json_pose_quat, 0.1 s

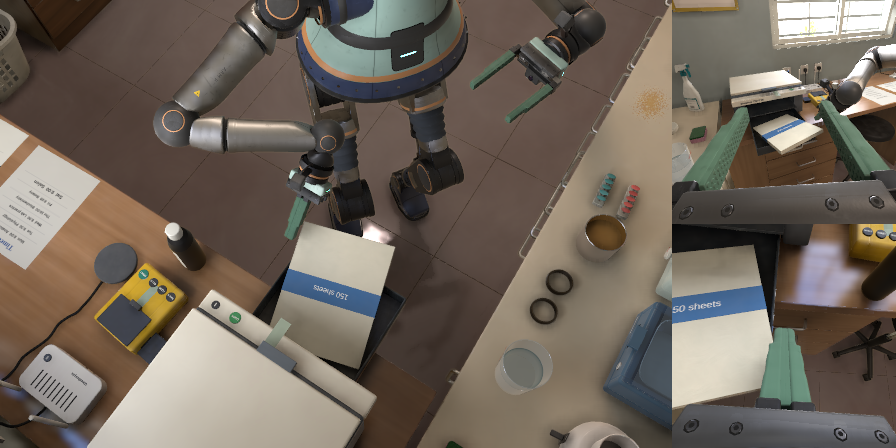R 369 -351 102, 39 -54 -74, -81 -59 0, 0. L 371 64 360, 31 -95 -7, -95 -31 4, 80. Camera 907 -386 1281, -40 10 -91, 34 94 -5
{"right": {"position": [0.369, -0.351, 0.102], "rotation": [0.163, 0.832, -0.423, 0.319], "gripper": 0.000}, "left": {"position": [0.371, 0.064, 0.360], "rotation": [0.412, 0.600, -0.419, 0.543], "gripper": 0.080}}

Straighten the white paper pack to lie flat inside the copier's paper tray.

{"right": {"position": [0.365, -0.366, 0.086]}, "left": {"position": [0.375, 0.052, 0.344], "rotation": [0.402, 0.614, -0.418, 0.535]}}
